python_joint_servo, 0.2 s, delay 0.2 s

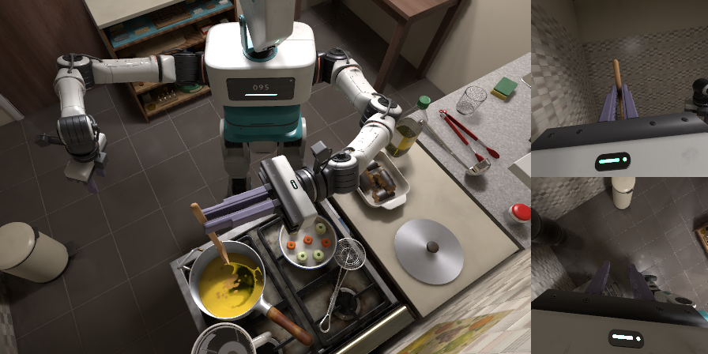R joints 134 66 -115 94 -86 113 -58, 417 -472 1155, -2 -27 -96, -99 16 -2, 45. L joints 108 15 -77 50 -23 32 -56, 670 -81 1482, 40 -91 14, -92 -40 0, 11. Torso joints 399. Base. Camera 864 13 1978, -48 0 -88, 1 100 -1
right.servo_j([2.347, 1.146, -2.001, 1.645, -1.500, 1.973, -1.016])
right.gripper.move(0.045)
left.servo_j([1.882, 0.259, -1.343, 0.867, -0.406, 0.561, -0.980])
left.gripper.move(0.011)
torso.move(0.399)
base.move(0.000, 0.000, 0.000)

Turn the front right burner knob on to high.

right.servo_j([2.196, 1.154, -1.941, 1.704, -1.368, 1.720, -0.831])
right.gripper.move(0.040)
left.servo_j([1.632, 0.212, -1.123, 0.776, -0.326, 0.739, -1.329])
left.gripper.move(0.000)
